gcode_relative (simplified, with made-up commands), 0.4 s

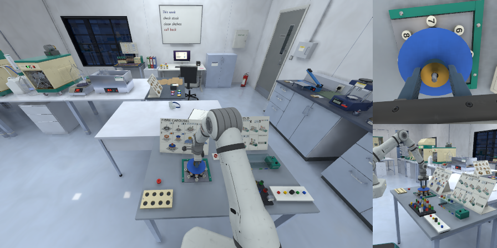R 547 258 102, -1 0 -100, 95 31 -1, 42. Base. Camera 7 175 857, 77 22 -60, 28 -96 0

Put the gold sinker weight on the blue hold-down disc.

G91 G1 X0.2 Y-0.8 Z-1.3 A0.0 B0.0 C0.0 S57.3
